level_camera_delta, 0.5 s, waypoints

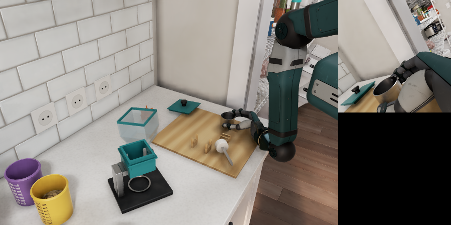R 222 571 884, -83 25 50, 47 -15 87, 48, tips 15 12 125, 21 76 125, 4 74 125. Base. Camera 613, 0 52 85, 100 0 0

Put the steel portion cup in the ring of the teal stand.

R500476500500500500485t501511499i500492499m500494499 B500500500
